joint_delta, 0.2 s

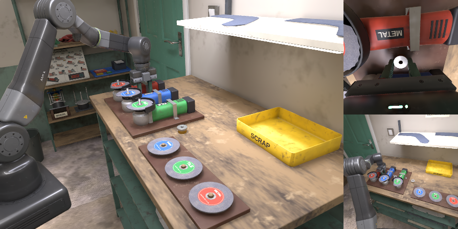R joints -11 46 62 0 71 120, 665 55 45, 0 0 -100, 95 -32 0, 36. Torso joints 360. Base. Camera -54 -884 474, 62 67 -42, 71 -70 -7

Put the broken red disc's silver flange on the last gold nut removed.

R501500501500498499511 B500500500
